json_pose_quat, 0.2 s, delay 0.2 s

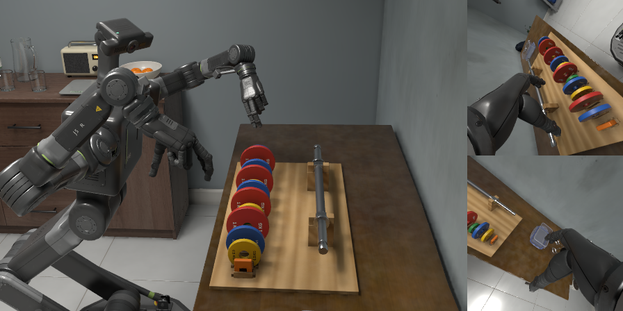R 357 -480 401, 0 0 -100, 100 0 0, 96, tips 15 -12 123, 23 106 124, 6 106 125, -10 40 66, -21 39 60. L 462 255 239, 37 1 -93, -1 100 1, 96, tips 15 12 123, 23 -106 124, 6 -106 125, -10 -40 67, -21 -39 60. Base. Camera 615 -1563 951, -12 90 -42, 99 11 -3
{"right": {"position": [0.357, -0.480, 0.401], "rotation": [0.001, -0.707, -0.707, 0.000], "gripper": 0.096, "thumb": [0.015, -0.012, 0.123], "index": [0.023, 0.106, 0.124], "middle": [0.006, 0.106, 0.125], "ring": [-0.010, 0.040, 0.066], "little": [-0.021, 0.039, 0.060]}, "left": {"position": [0.462, 0.255, 0.239], "rotation": [0.191, -0.004, 0.982, 0.004], "gripper": 0.096, "thumb": [0.015, 0.012, 0.123], "index": [0.023, -0.106, 0.124], "middle": [0.006, -0.106, 0.125], "ring": [-0.010, -0.040, 0.067], "little": [-0.021, -0.039, 0.060]}, "base": [0.000, 0.000, 0.000]}

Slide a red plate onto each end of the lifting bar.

{"left": {"position": [0.455, 0.259, 0.239], "rotation": [0.175, -0.005, 0.984, 0.003], "ring": [-0.010, -0.040, 0.066]}}
